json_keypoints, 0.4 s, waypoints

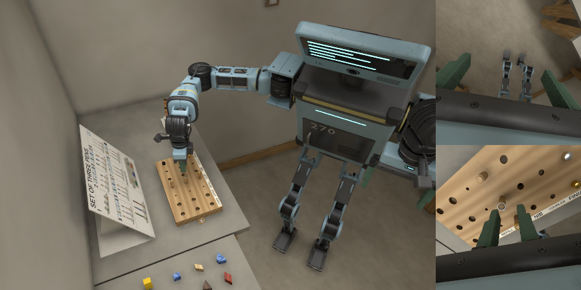R 457 -468 116, -1 0 -100, -85 -53 1, 27. L 484 193 412, 0 0 -100, 0 -100 0, 110. Base. Camera 1069 91 988, -61 -40 -68, -53 85 -2
{"right": {"points": [458.1, -468.6, 235.9, 476.9, -455.9, 115.7, 437.3, -480.8, 116.0]}, "left": {"points": [483.9, 193.6, 532.3, 483.8, 128.3, 412.5, 483.7, 258.3, 412.1]}, "base": [0.0, 0.0, 0.000]}

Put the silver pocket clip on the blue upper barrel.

{"right": {"points": [467.4, -458.8, 209.5, 486.7, -445.9, 89.5, 447.1, -470.8, 89.5]}, "left": {"points": [483.7, 193.6, 532.3, 483.6, 128.2, 412.5, 483.6, 258.2, 412.1]}, "base": [-0.1, -0.1, 0.000]}
